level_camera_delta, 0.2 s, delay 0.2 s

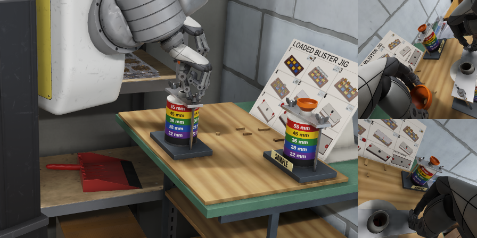R 70 495 1537, 1 100 0, 99 -1 -14, 2, tips 16 37 133, 17 61 135, 7 49 67, -11 46 60. L 47 445 1733, 0 100 1, -96 0 28, 46, tips 14 -20 134, 25 -82 136, 6 -83 136, -11 -75 131. Base. Camera 685, 2 34 94, 100 -6 0

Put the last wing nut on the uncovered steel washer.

R499500500500500500502t500499500i500502500m500500500r500500500 L500500500500500500485t503459486i498527493m500516496 B500500500
